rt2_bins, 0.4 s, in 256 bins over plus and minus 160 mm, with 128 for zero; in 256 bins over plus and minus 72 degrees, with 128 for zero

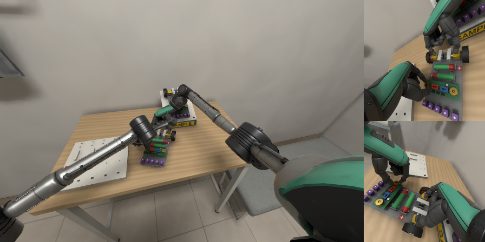R 582 -149 901, -29 17 -94, 51 86 0, 36, tips 16 11 124, 15 82 125, 6 43 75, -10 40 66, -21 39 59. L 502 -57 904, 0 -1 -100, -99 -14 0, 6, tips 15 -32 124, 15 -62 125, 7 -44 74, -10 -40 65, -21 -39 59. Base. Head -24 34. Camera 118 -35 1345, 70 -34 -63, -41 -91 4

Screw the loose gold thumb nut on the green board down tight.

0 128 128 128 128 128 128 157 128 128 128 128 128 129 128 128 128 128 128 128 128 128 128 128 129 127 128 128 92 255 129 120 126 129 134 126 128 128 126 128 128 126 128 128 126 128 128 128 128 128
